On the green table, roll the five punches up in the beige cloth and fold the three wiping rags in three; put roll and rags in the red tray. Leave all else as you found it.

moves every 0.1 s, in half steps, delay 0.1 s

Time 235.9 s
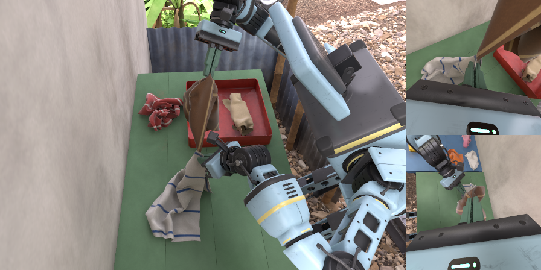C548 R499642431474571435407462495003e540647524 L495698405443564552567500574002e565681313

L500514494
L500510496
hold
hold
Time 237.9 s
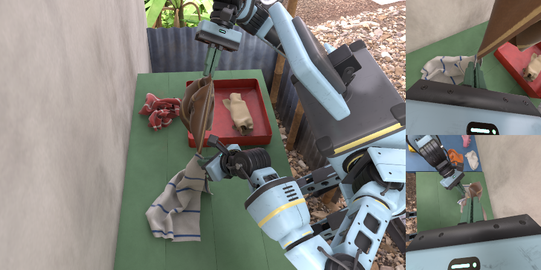C548 R499642431474571435408462495003e540647524 L495699405443564552567500574002e566682312

hold
hold
hold
hold
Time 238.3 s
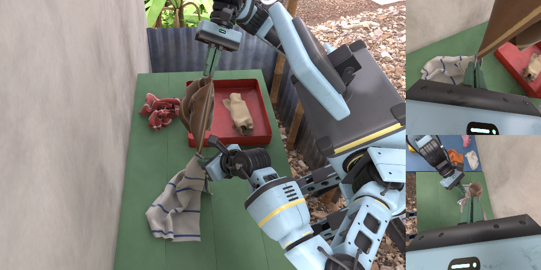C548 R499642431474571435408462495003e540647524 L495699405443564552567500574002e566682312

hold
L498510494
L498516490
L500518490
L500518492
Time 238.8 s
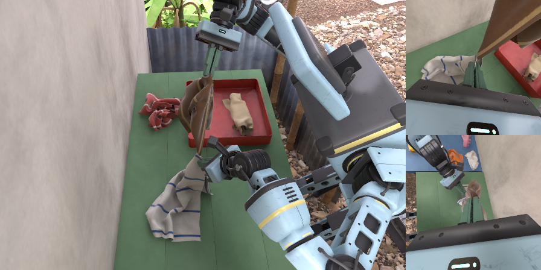C548 R499642431474571435408462495003e540647524 L495700404443563552567500574002e567682311

L498516494
hold
hold
hold
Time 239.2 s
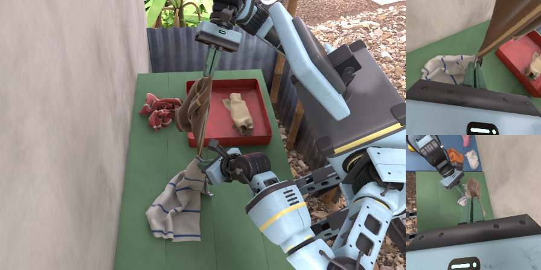C548 R499643431475572435407462495003e540647523 L495701403443563552568500574002e567683311

hold
hold
hold
hold
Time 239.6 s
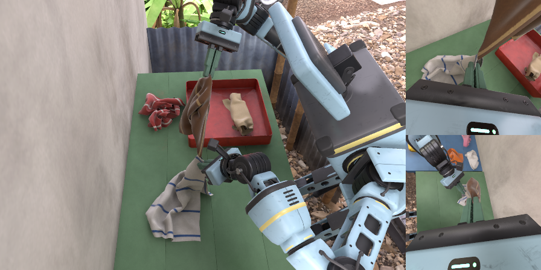C548 R499643431475572435407462495003e540647523 L495701403443563552568500574002e567683311

L500516494
L500520490
L499522488
L499522488
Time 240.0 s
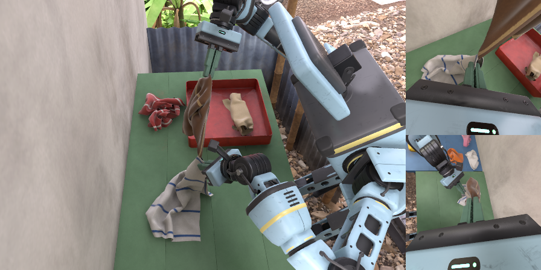C548 R499643431475572435407462495003e540647523 L495702402443563552568500574002e568684310

hold
L498516494
hold
hold
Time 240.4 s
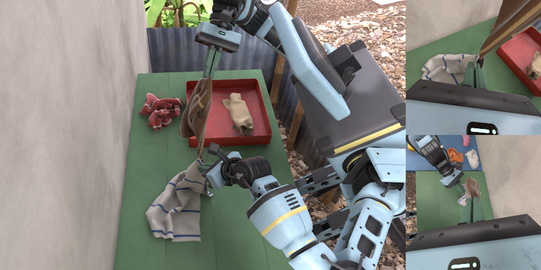C548 R499643431475572435407463495003e540647523 L495703402443563553568500574002e569684310

hold
hold
hold
hold
L498520492
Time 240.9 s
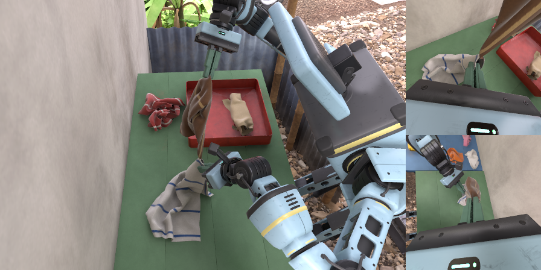C548 R499643431475572435407463495003e540647523 L495703402443563553568500574002e569684310

L498524490
L499528488e506502494
L499528486e506498496
L499524488
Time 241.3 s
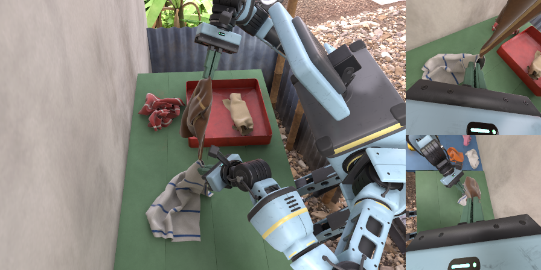C548 R499644430475572436407463494003e539648523 L495705400442562553568500573002e570684309

hold
hold
hold
hold
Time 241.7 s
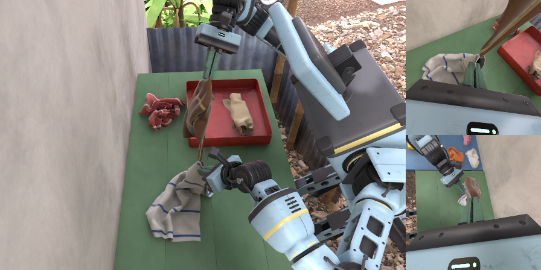C548 R499644430475573436407463494003e539648523 L495705400442562553568500573002e570684309

hold
hold
hold
hold
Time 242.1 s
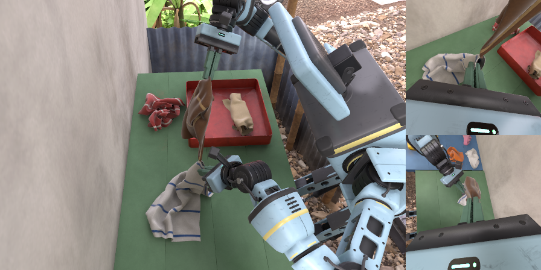C548 R499644430475573436407463494003e539648523 L495705400442562553568500573002e570684309

hold
hold
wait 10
L498522492
L499530488
